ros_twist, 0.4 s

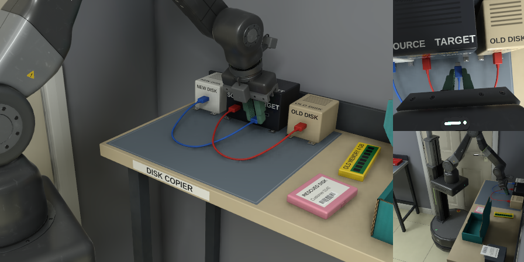R 629 66 46, 35 13 -93, 33 -94 0, 17. Camera -3 -680 454, 49 77 -42, 85 -53 0

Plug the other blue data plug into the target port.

twist: {linear: {x: 0.021, y: 0.003, z: -0.002}, angular: {x: 0.00, y: 0.00, z: 0.00}}
gripper: {position: 0.000}
